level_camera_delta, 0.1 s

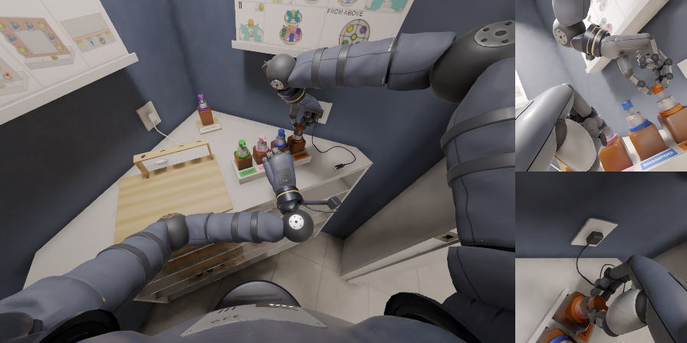R 144 373 498, 0 100 0, 89 0 45, 14, tips 16 31 124, 24 60 126, 6 62 125, -10 43 56, -22 42 51. L 64 397 373, -11 51 85, 18 85 -49, 0, tips 21 -44 80, 18 -46 124, 6 -44 74, -10 -41 66, -22 -39 60. Camera 1395, 0 78 62, 100 0 0

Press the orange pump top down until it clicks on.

R500500500500495500486t500504500i499498499m500497499r500499500l501499501 Lt500500500i499498500m500500500r500501501l500500500
